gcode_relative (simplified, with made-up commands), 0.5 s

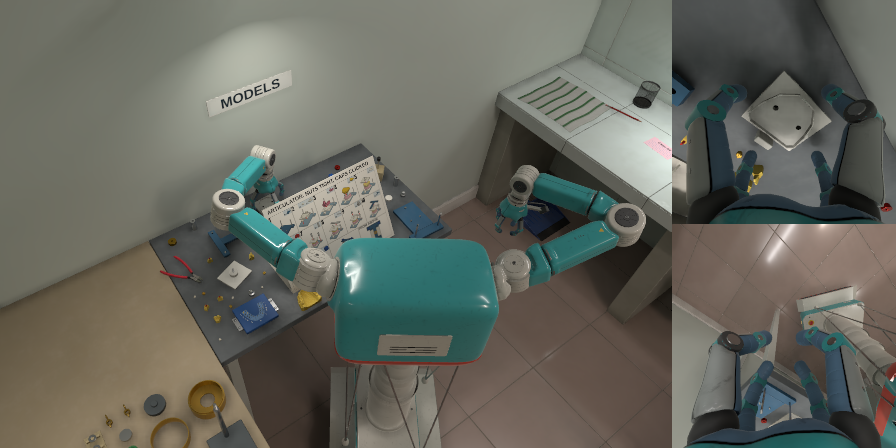R 325 -342 134, 0 -1 -100, -51 86 0, 40, tips 0 -27 123, 26 0 123, 0 26 123, -27 0 123. L 515 458 31, 0 1 -100, 77 64 0, 104, tips 0 59 124, 58 0 123, 0 -58 124, -59 0 123. Base. Camera -803 221 1474, 64 -1 -77, 1 -100 2

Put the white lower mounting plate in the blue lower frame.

T1 G91 G1 X0.0 Y0.0 Z0.0 A0.0 B0.0 C0.0 S40.1
T2 G91 G1 X0.7 Y-0.7 Z-19.8 A0.0 B0.0 C0.0 S104.0
M100 (base) 0.1 0.0 0.0
